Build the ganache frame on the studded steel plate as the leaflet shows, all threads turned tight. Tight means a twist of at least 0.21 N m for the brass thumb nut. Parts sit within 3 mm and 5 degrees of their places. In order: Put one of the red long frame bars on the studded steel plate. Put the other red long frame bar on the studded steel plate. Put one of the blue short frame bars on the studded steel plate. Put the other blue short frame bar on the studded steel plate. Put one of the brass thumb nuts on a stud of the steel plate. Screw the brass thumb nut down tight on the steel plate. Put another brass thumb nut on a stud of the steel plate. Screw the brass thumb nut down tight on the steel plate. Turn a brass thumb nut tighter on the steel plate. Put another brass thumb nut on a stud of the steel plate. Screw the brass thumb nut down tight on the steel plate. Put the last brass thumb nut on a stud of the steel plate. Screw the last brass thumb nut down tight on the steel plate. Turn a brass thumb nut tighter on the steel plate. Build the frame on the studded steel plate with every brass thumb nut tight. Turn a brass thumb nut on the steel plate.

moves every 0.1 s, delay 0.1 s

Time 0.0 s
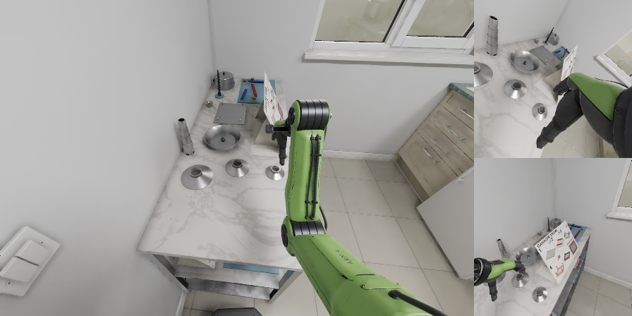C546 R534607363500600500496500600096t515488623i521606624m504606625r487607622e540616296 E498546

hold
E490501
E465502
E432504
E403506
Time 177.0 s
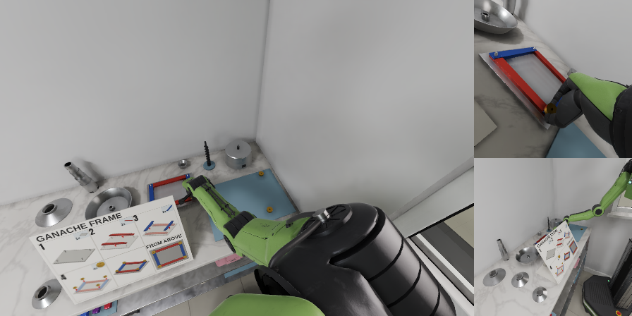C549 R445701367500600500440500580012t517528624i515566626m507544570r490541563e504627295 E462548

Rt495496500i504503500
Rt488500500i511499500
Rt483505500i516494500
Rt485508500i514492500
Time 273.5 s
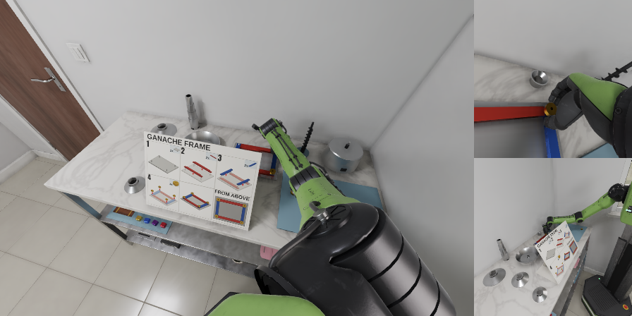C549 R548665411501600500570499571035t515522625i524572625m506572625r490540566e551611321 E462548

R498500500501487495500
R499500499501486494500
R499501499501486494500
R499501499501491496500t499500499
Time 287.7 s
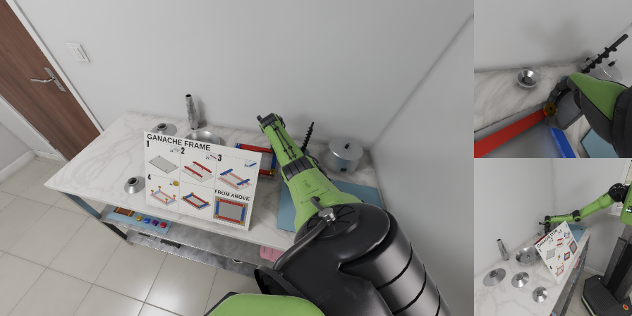C549 R549666411488599502592510538028t514523624i525568626m506564624r490543556e544606327 E462548

Rt501501500
Rr500499504
Rr500500503
hold
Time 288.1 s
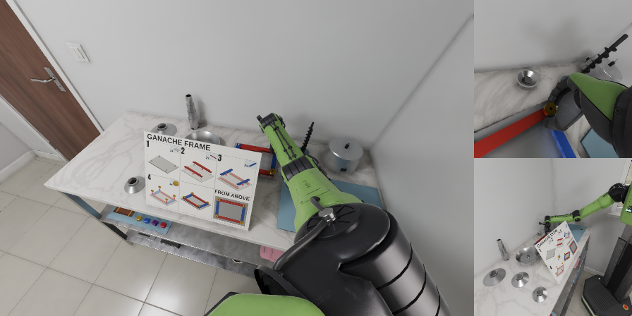C549 R549666411488599502592510538036t515521624i524572626m506572625r490540564e544606327 E462548

hold
R500494500500501500500
R501487500499502499500
R501481500499503499500
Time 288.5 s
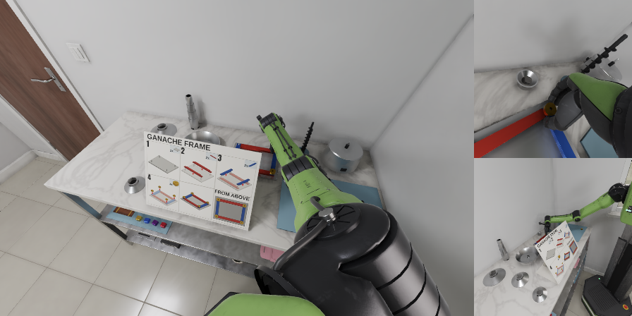C549 R549665411488599502592510537035t515521624i524572626m506572625r490540566e544606327 E462548

R500480500
R500487500500502500500
R500496500500501500500
hold
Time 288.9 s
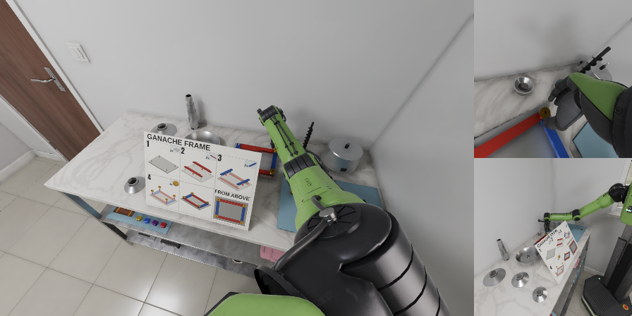C549 R549658411489599501594510534035t515522624i524572626m506572625r490541566e545604328 E462548

hold
Rt500499500i499502500m500499500
Rt500492502i498510502m499492496
Rt499480502i496521502m499476477
Rt500472500i496528499m500475462
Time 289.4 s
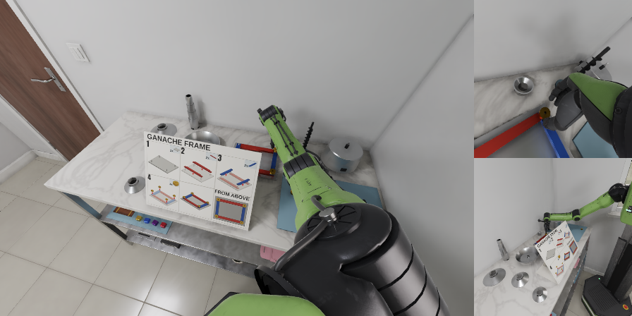C549 R549658411489599501594510534040t515517625i523578627m506567623r490541566e545604328 E462548

Rt500474497i494523496m500483461
R500499499i495513496m501494475
Ri496505498m501498486
Rm501499493
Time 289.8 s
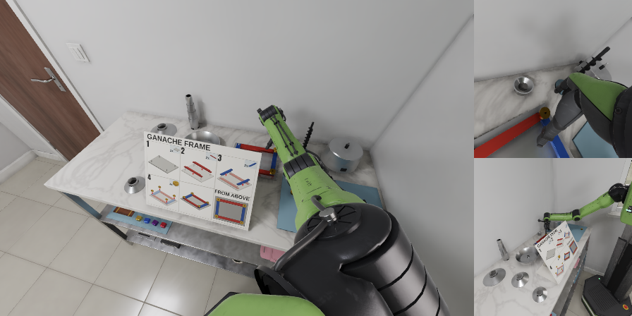C549 R549658411489599501594510534071t515489623i517605624m506544580r490541566e545604328 E462548

R500500500m500500496
R500499500
R500494500e500494500
R500486500e500486500
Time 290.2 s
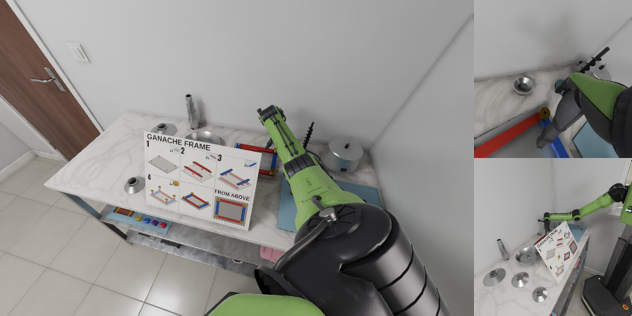C549 R549658411489599501594510534072t515487623i515605624m506544575r490541566e545604328 E462548

R500480500e500480500
R500476499e500479500
R500473499e501478500
R500474499e501478500
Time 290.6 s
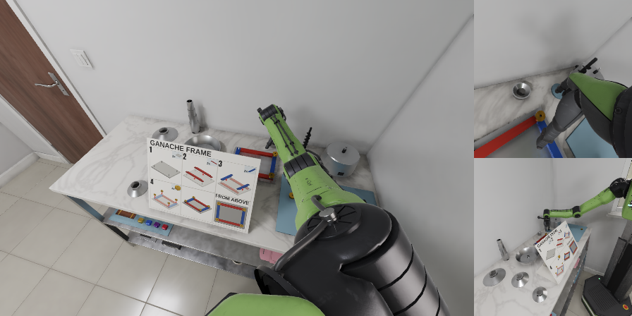C549 R549657411489599501594509534072t515487623i515605624m506544575r490541566e545605328 E462548

R500476500e500477500
R500478500e499478500
R499478500e500478500
R499477499e500478500
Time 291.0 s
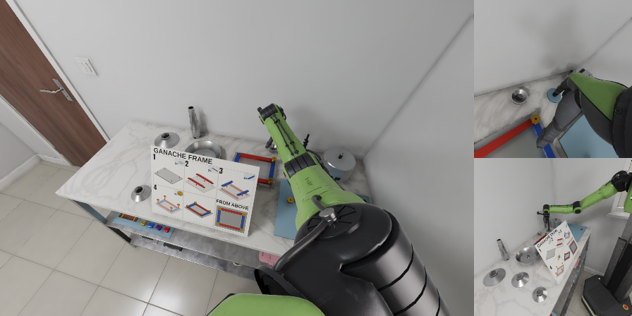C549 R549656411489599501594509534072t515487623i515605624m506544575r490541566e546605328 E462548

R500477499e500478500
R500478499e500478500
R500478500e500478500
R500479500e500478500
